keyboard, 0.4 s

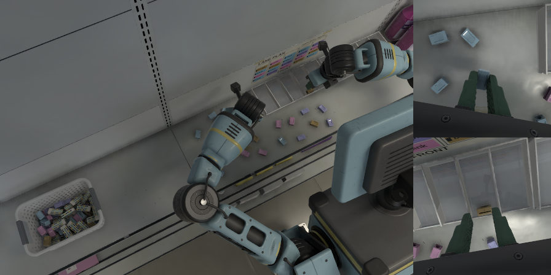R 390 1074 585, -8 99 15, 88 0 47, 31. L 121 1081 447, -4 98 22, 99 1 11, 16. Base. Camera 2136, 1 94 34, 100 -1 0

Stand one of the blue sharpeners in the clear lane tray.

R> a34 r19 s53 i3 q19 j12 L> d46 r6 s12 i1 e3 l18 x4
